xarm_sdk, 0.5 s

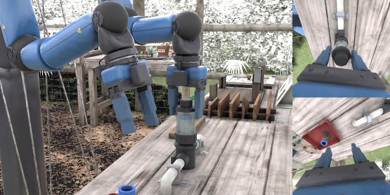R 561 -316 187, 33 -7 -94, 21 98 0, 62. L 564 -67 153, 0 0 -100, 99 -11 0, 64. Base. Camera 913 -959 402, -45 87 -21, 89 46 -1
right.set_servo_cartesian([561.4, -316.1, 187.0, -180.0, 20.0, 168.2])
right.set_gripper_position(565)
left.set_servo_cartesian([563.7, -67.2, 152.8, -179.8, 0.0, 83.8])
left.set_gripper_position(579)
base.move(0.0, 0.0, 0.0)

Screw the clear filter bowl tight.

right.set_servo_cartesian([561.5, -316.2, 186.7, -180.0, 20.0, 168.2])
left.set_servo_cartesian([564.2, -67.0, 153.2, -179.9, 0.0, 146.8])
base.move(0.1, -0.2, 0.0)
